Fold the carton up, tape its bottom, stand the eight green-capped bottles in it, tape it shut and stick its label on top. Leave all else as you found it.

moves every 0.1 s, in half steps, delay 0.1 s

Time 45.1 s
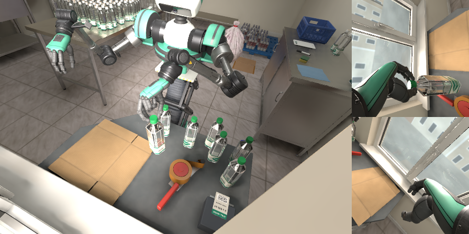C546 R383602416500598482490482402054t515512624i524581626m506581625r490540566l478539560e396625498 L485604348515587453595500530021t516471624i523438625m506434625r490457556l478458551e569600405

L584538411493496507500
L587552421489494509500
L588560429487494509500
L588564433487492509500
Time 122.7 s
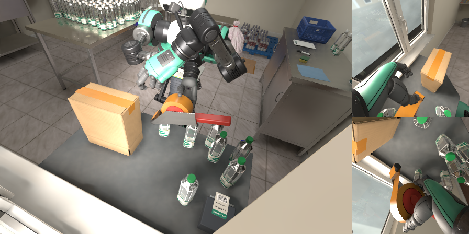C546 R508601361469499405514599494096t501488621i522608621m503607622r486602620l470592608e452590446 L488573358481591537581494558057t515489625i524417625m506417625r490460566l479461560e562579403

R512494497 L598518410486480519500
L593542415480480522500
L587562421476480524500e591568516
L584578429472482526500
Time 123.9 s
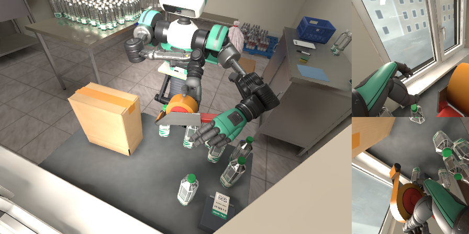C546 R510600361469499405515599494096t501488621i522608621m503607622r486602620l470592608e453589446 L522597325446584498558539571057t515489625i524417625m506417625r490460566l479461560e592603411

hold
hold
L498500502
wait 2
L498498502
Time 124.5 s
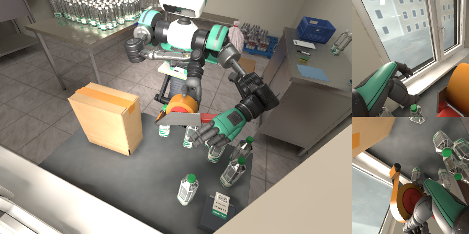C546 R510600361469499405515599494096t501488621i522608621m503607622r486602620l470592608e453589446 L521597325446584499559539571057t515489625i524417625m506417625r490460566l479461560e592603411

hold
hold
Re504514500
Re514542501
Re522562504
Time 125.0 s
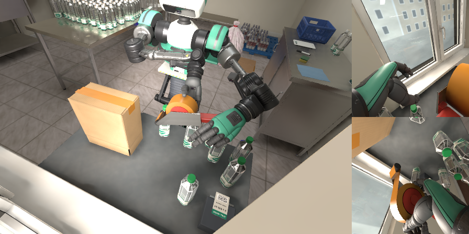C546 R510600360469499405515599494096t501488621i522608621m503607622r486602620l470592608e453590446 L521597325446584499559539571057t515489625i524417625m506417625r490460566l479461560e592603411

R500500502e527572508
Re533568511
R500500502e539564513
R500500502e543560518
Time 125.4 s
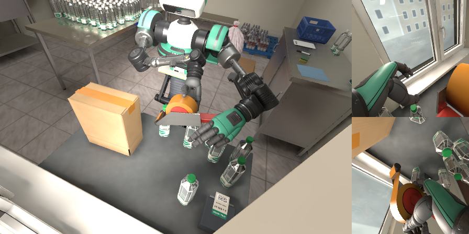C546 R510600360469499405515599494096t501488621i522608621m503607622r486602620l470592608e458603448 L521597325446584499559539571057t515489625i524417625m506417625r490460566l479461560e592603411

Re535542515
R502498502500500500500
hold
hold
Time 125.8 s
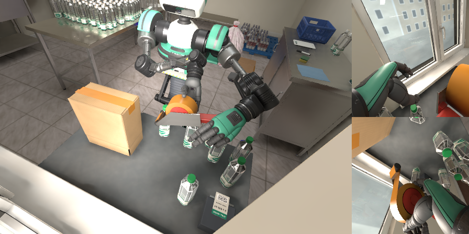C546 R510600360469499405515599494096t501488621i522608621m503607622r486602620l470592608e464611450 L521597325446584499559539571057t515489625i524417625m506417625r490460566l479461560e592603411

R489488507503508490500e494488496
R477476512508516481500e491474489
R462462519513526469500e487458485
R454456522517532461500e479450486 L501500506
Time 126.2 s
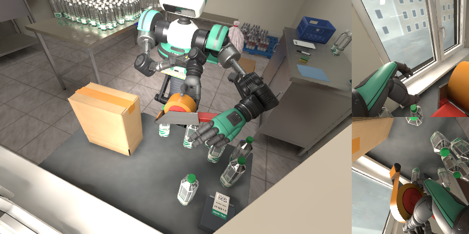C546 R508599361465503407521598496096t501488621i522608621m503607622r486602620l470592608e464609449 L521597325446584499559539571057t515489625i524417625m506417625r490460566l479461560e592603411

R450448524520534455500e473438486 L512504523499498492500
R446448524520536453500e467434487 L526512544499496482500
R444448523520538451500e463432491 L542520570500492472500
R444446523520538451500e460430495 L549524584501490466500
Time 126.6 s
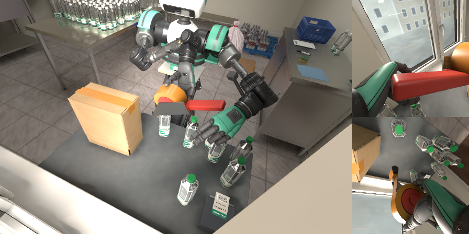C546 R497591366450528418547588501096t501489621i522608622m503607623r486603620l470592608e459598447 L524598329451587498560536572057t515489625i524417625m506417625r490460566l479461560e597603413

R444446523520538453500e456430500 L553526591501488462500
R442448523520538453500e453432504 L551526586501490462500
R440448523520538453500e451436510 L542524574501492468500
R440448521520536453500e451438514 L530518555502494476500
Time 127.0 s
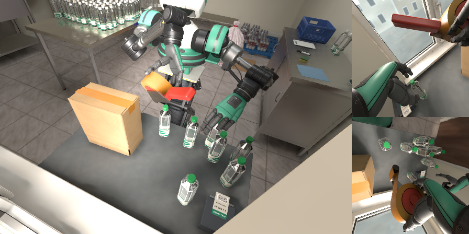C546 R486582371444556439572569497096t501489621i522608621m503607623r486603620l469591608e450584447 L535604345474596494561521577057t515489625i524417625m506417625r490460566l479461560e612599424

R440448521520536453500e450440518 L517510532
R438450521520536453500e450442520
R438454519520536453500e450452524 L502498502500500498500
R437468515520536453500e450462526 Le498500498
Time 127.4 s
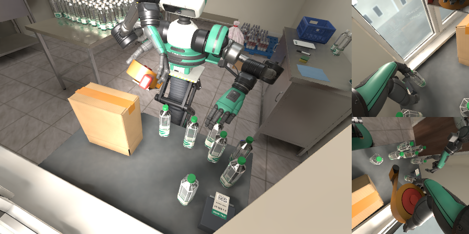C546 R474573376453580462588544484096t501489621i522608622m503607623r486603620l469591608e440573450 L539606353484599494560514578057t515489625i524417625m506417625r490460566l479461560e618595429

R438496503520536453500e448478526 L498498500500500500500
R435530489522536456500e452508520
R436562473520534455500e459534509 L500498500
R439582463517532459500
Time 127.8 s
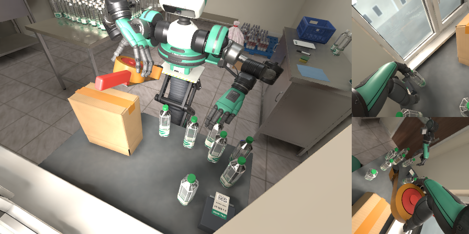C546 R462573378475596485592519466096t501489621i522608622m503607623r486603620l469591608e430569455 L539607353485599495560514579057t515489625i524417625m506417625r490460566l479461560e617596428

R449586466515526467500
R464562475510520477500
R483530489505510488500
R496508498
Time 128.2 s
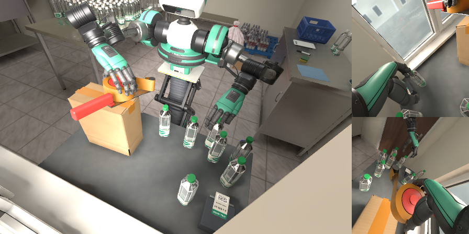C546 R453589372497600499587502450096t501489621i522608622m503607623r486603620l469591608e426578455 L539607352485599495560514579057t515489625i524417625m506417625r490460566l479461560e617595429

R502494502498500500500
R502496502
hold
hold
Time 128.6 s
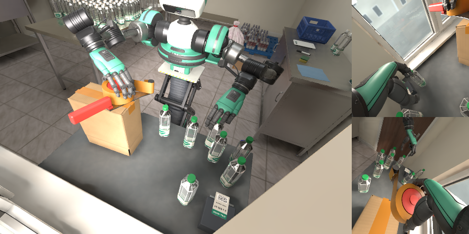C546 R452590371499600499586501449096t501489621i522608622m503607623r486603620l469591608e425579455 L539606353485599494560514579057t515489625i524417625m506417625r490460566l479461560e617595429

hold
hold
R502494502
hold
R500494502
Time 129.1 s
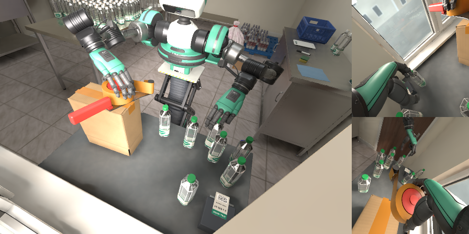C546 R452590371499600499586501449096t501489621i522608622m503607623r486603620l469591608e425579455 L539606353485599495560514579057t515489625i524417625m506417625r490460566l479461560e617595429

hold
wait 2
L502498500 B500502500
B500508500
B500517500
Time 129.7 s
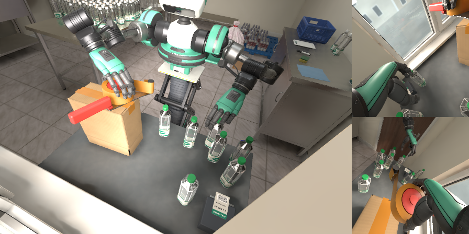C546 R452590371499600499586500449096t501489621i522608622m503607623r486603620l469591608e425579455 L540606352485599494560514579057t515489625i524417625m506417625r490460566l479461560e618595429

B500527500
B501535500
B501543500
B501549500
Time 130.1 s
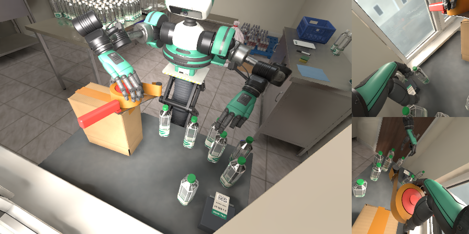C546 R462590367499600499586500449096t501489621i522608622m503607623r486603620l469591608e434579451 L550606348485599494560514579057t515489625i524417625m506417625r490460566l479461560e626595425

B500554500
B501557500
B501560501
B501560501
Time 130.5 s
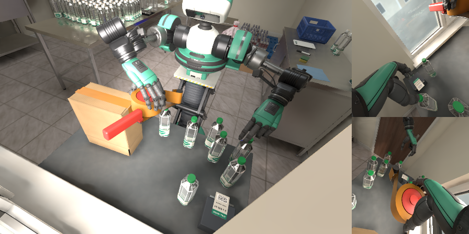C546 R482590358499600499586500449096t501489621i522608622m503607623r486603620l469591608e453579443 L570606339485599494560514579057t515489625i524417625m506417625r490460566l479461560e645595416

B500559501
B501556500
B501552500
B501546500
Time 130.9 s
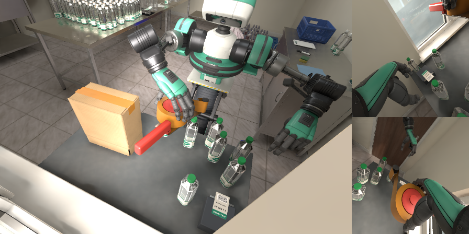C546 R505590348499600499586501449096t501489621i522608622m503607623r486603620l469591608e475579433 L592607329484599495560514579057t515489625i524417625m506417625r490460566l479461560e667595407

B500539500
B500531500
B500522500
B500513500
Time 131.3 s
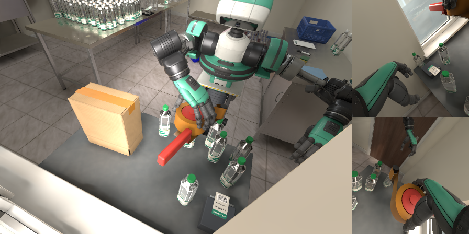C546 R519590342499600500586501449096t501489621i522608622m503607623r486603620l469591608e489579426 L606607323484599495560514579057t515489625i524417625m506417625r490460566l479461560e682595400

hold
hold
hold
hold
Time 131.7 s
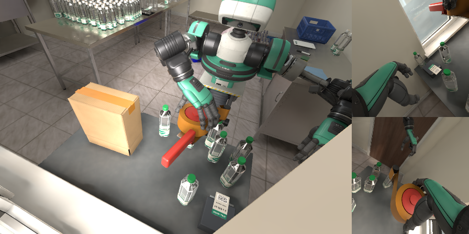C546 R520590341499600499586501449096t501489621i522608622m503607623r486603620l469591608e492579425 L607606323485599495560514579057t515489625i524417625m506417625r490460566l479461560e685595399

hold
hold
hold
hold
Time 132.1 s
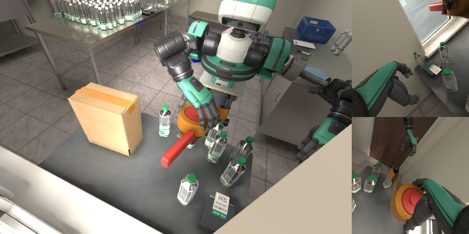C546 R520590341499600499586501449096t501489621i522608622m503607623r486603620l469591608e492579425 L607606322485599495560514579057t515489625i524417625m506417625r490460566l479461560e685595399

hold
R498530504
R498566504
R494604503
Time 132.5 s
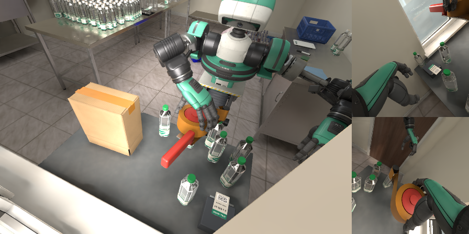C546 R520594342499600499586501449096t501489621i522608622m503607623r486603620l469591608e492580425 L607606323485599494560514579057t515489625i524417625m506417625r490460566l479461560e685595399

R494616503
R494628505
R494628505e478570526
R493626507
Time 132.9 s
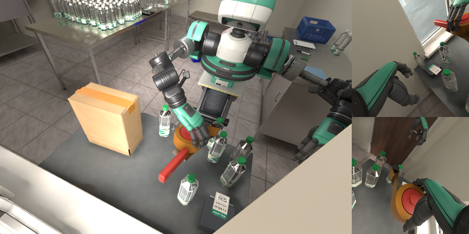C546 R518618342499600499586500449096t501489621i522608622m503607623r486603620l469591608e486596429 L607606323485599495560514579057t515489625i524417625m506417625r490460566l479461560e685595399

R493620507
R496604506500502500500
R496580504
R498542502
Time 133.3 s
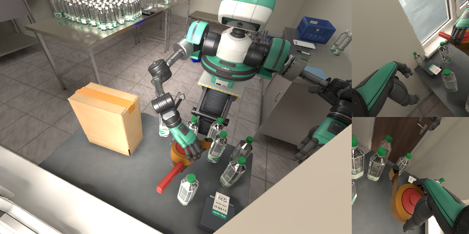C546 R517641343499600500586500448096t501489621i522608622m503607623r486603620l469591608e484608434 L607606323485599494560514579057t515489625i524417625m506417625r490460566l479461560e685595399

hold
hold
hold
hold
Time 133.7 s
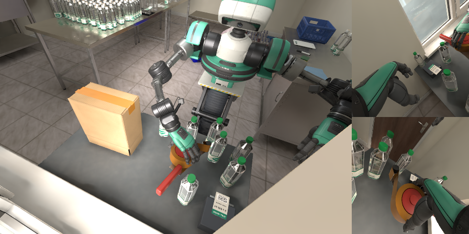C546 R517645343499600500585500448096t501489621i522608622m503607623r486603620l469591608e484611435 L607606323485599494560514579057t515489625i524417625m506417625r490460566l479461560e685595399

R500524500
R500554500
R500578502500500502500
R500578502
R502578502
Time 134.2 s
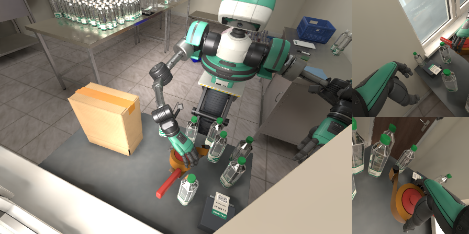C546 R517656343499600500585501448096t501489621i522608622m503607623r486603620l469591608e486616436 L607606323485599494560514579057t515489625i524417625m506417625r490460566l479461560e685595399

R500578500
R500580500e516520501
R500578502e516518499
R500568502e518518497
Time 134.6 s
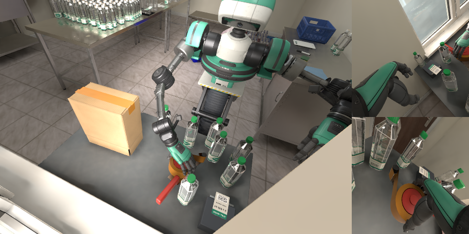C546 R517671343499600500585501448096t501489621i522608622m503607623r486603620l469591608e489620436 L607606323485599494560514579057t515489625i524417625m506417625r490460566l479461560e685595399

R502556502e518518497
R500542500e514512497
R502528500e508508497
R500514502
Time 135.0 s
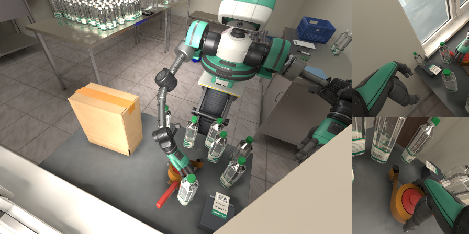C546 R517683343499600500585501448096t501489621i522608621m503607623r486603620l469591608e492623436 L607606323485599494560514579057t515489625i524417625m506417625r490460566l479461560e685595399

hold
hold
hold
R500504500t496525503i499492503m500490501r502490501l504495501 L475514506500494500500t500502500i500498500m500499500
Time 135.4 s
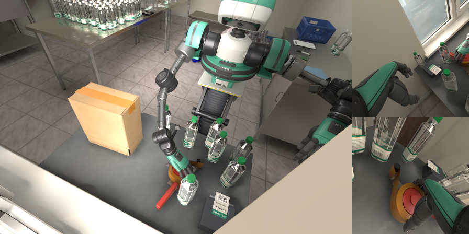C546 R517685343499600500585500448096t501489621i522608621m504607623r486602620l468590608e493623435 L607606323485599494560514579057t515489625i524417625m506417625r490460566l479461560e685595399

Rt498508502i500497501m500497501r501496501l502498501 L449530516498490500500
Rt500499500i500501500m500501500r500501500l500501500 L421536530496486506500
Ri500501499m500501499r500501500 L408526541493486511500
Rt501501500i500502498m500502498r500502500l501501500 L399516552490488519500
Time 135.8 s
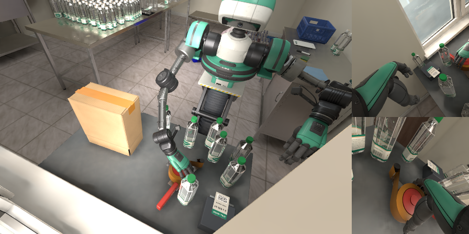C546 R517685343499600499585501448096t500485620i522610621m504608623r486604620l467591608e493623435 L596612326483598492554517583060t515491625i524416625m506416625r490460566l479461560e683598397

R498502502t501501500i500502498m500502498r500502500l500503499 L399506558488488523500
Rt502497499i499507496m500506496r500504500l502505498 L401502562488490525500
R498498502t508488495i499516489m500510493r501516493l502510495 L399500562488490527500
R500476500t518479488i499516489m500519487r502521488l504522486 L401502560488490527500
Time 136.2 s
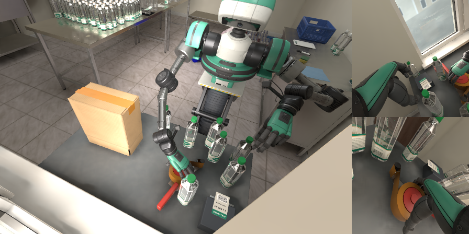C546 R517686343499600499585501448096t501483619i522615617m504613619r486608620l468596607e493623435 L576613338469593482544531584060t515491625i524416625m506416625r490460566l479461560e679603395

R500448500t511481487m500514491r502518487l503526479 L405502556488490525500
R498416500t506489491m500509494r501508493l501520482 L420500548490492521500e444546477
R492400505500504498500t500497497r500505495l500509491 L439500537493494517500
R474398518497516494500l499504496 L466500521495496510500
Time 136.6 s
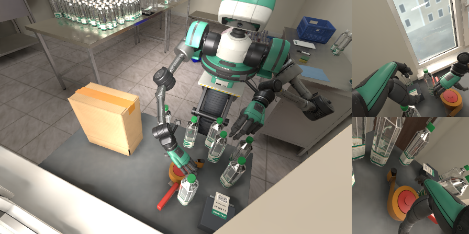C546 R517674343499600499585501448096t514463606i521629608m504629608r488628607l471621588e490621436 L557613348456585473532543584060t515491625i524416625m506416625r490460566l479461560e668614390

R453410534493528487500t503500500m500501500l499503496
R432414549491538483500t498501499
R423414556490544479500t498501499e420496598
R419414558490546479500t499500499
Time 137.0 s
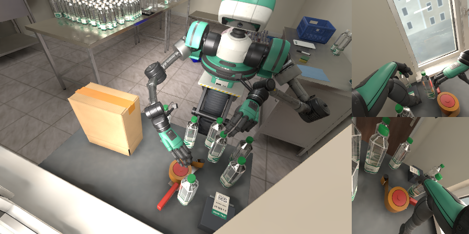C546 R507656350506600494573491432096t515463607i521629607m504630608r488631605l470623586e477620447 L555613349453584471530545584060t515491625i524416625m506416625r490460566l479461560e664616389

R421414558490548479500t501500500
R421414558490548479500
R421414558490546479500
R421414560490546479500
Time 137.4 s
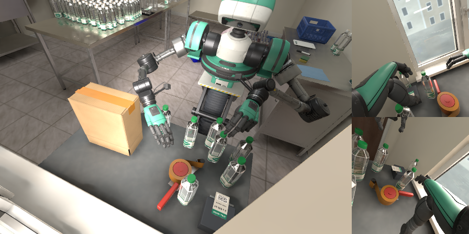C546 R490636363517596480541475412096t515464606i521629607m504631608r488631605l470623586e462616473 L555613349453584472530545584060t515491625i524416625m506416625r490460566l479461560e664616389

R423414560490546479500
R423414558490546479500
R423414556490546479500
R425416556490546481500e486418593
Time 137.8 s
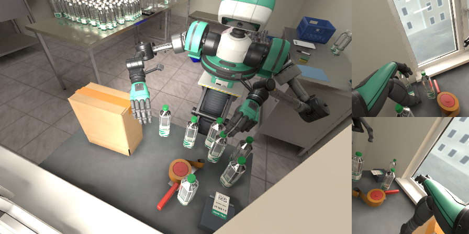C546 R476621372522592468511466407096t515464606i521629607m504631608r488631605l470623586e457610488 L555613349453584472530545584060t515491625i524416625m506416625r490460566l479461560e664616389

R431422555489542483500
R444436544491534485500
R459452533493526487500
R477474516
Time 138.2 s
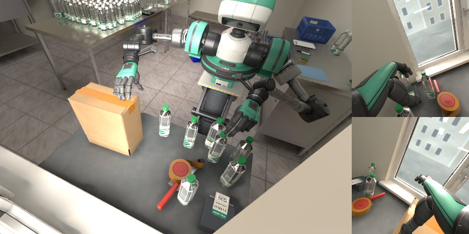C546 R463607381522587456481460410096t515464606i521629607m504631608r488631605l470623586e456593506 L555613350453584471530545584060t515491625i524416625m506416625r490460566l479461560e664616389

R492490505
hold
hold
hold
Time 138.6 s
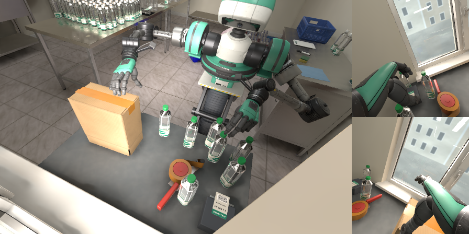C546 R461605383522586455477460412096t515464606i521629607m504631608r488631605l470623586e457589509 L555613349454584472530545584060t515491625i524416625m506416625r490460566l479461560e664616389

hold
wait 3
B500498500
B500493500
R500500500 B500485500
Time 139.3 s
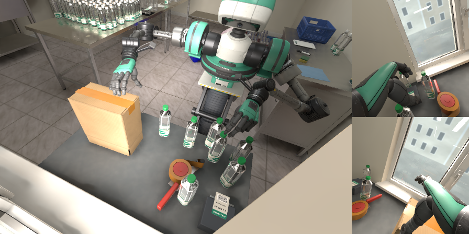C546 R461605383522587455477460411096t515464606i521629607m504631608r488631605l470623586e456589509 L555613349453584472530545584060t515491625i524416625m506416625r490460566l479461560e664616389

B500476500
B500468499
B500460499
B500454499
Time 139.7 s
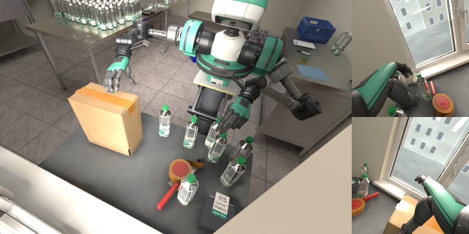C546 R452605387522587455477460411096t515464606i521629607m504631608r488631605l470623586e449589513 L545613353453584472530545584060t515491625i524416625m506416625r490460566l479461560e657616392

B500449499
B499445498
B499441498
B499439499
